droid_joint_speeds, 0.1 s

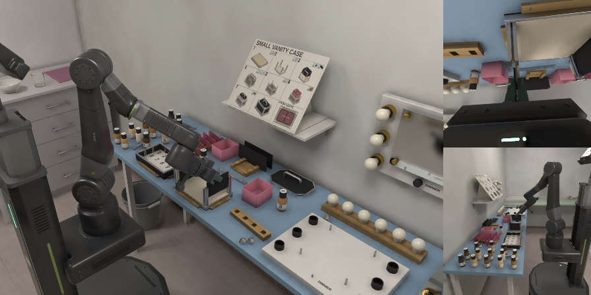R joints 50 15 105 58 41 -88, 404 -274 108, 73 -1 -68, 2 100 0, 2. Torso joints 245. Base. Camera -386 -1127 908, 60 63 -50, 73 -69 0

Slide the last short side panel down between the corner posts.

[0.04, 0.18, 0.06, 0.25, -0.09, -0.35, 1.00, 0.000, 0.000, 0.000, 0.00]
